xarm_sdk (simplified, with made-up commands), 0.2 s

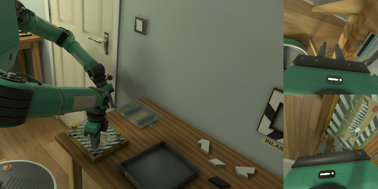R 551 -136 861, 0 0 -100, 16 99 0, 24. L 540 273 774, 43 -28 -86, 72 -47 51, 30. Base. Camera 713 -883 1529, 0 87 -49, 99 6 10
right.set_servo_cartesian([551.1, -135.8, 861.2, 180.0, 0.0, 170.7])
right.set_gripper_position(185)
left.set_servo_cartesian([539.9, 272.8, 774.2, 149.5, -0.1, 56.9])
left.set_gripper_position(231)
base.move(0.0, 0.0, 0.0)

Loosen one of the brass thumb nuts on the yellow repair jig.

right.set_servo_cartesian([551.3, -134.8, 861.3, 179.7, 0.3, 200.0])
right.set_gripper_position(0)
left.set_servo_cartesian([540.0, 272.9, 773.8, 149.5, -0.1, 56.9])
base.move(0.1, 0.0, 0.0)
